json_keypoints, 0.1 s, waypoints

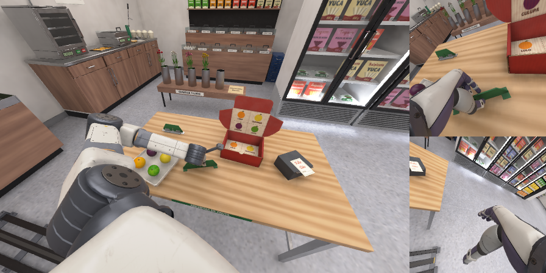R 426 -485 349, 0 0 -100, 100 0 0, 96, tips 15 -12 123, 21 106 124, 4 106 125, -13 107 122, -28 104 102. L 430 363 44, 16 -13 -98, -53 -85 3, 7, tips 16 -31 124, 16 -62 126, 6 -43 74, -10 -40 66, -22 -39 60. Base. Head 43 42. Camera 111 57 629, 54 50 -67, 68 -73 0
{"right": {"points": [425.7, -484.9, 469.3, 367.7, -484.9, 349.3, 483.7, -484.9, 349.3], "thumb": [15.0, -12.0, 123.1], "index": [21.1, 105.7, 124.2], "middle": [4.0, 106.3, 125.3], "ring": [-12.5, 106.7, 121.6], "little": [-28.1, 104.4, 102.2]}, "left": {"points": [411.0, 379.3, 160.9, 423.2, 352.1, 43.9, 437.3, 374.7, 43.2], "thumb": [15.5, -31.1, 124.4], "index": [15.7, -61.8, 125.6], "middle": [6.3, -43.5, 74.0], "ring": [-10.1, -40.4, 66.2], "little": [-21.6, -39.1, 59.6]}, "base": [0.0, 0.0, 0.000], "head": [0.749, 0.740]}

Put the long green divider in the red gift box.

{"right": {"points": [425.6, -484.7, 469.6, 367.6, -484.6, 349.6, 483.6, -484.7, 349.7]}, "left": {"points": [411.7, 380.2, 160.9, 425.3, 355.6, 43.8, 436.0, 372.4, 43.2], "thumb": [14.9, -36.2, 124.4], "index": [16.2, -54.8, 125.6], "middle": [6.1, -43.6, 73.9], "ring": [-10.1, -40.5, 66.2], "little": [-21.3, -39.1, 59.7]}, "base": [0.3, -0.2, -0.001], "head": [0.742, 0.739]}
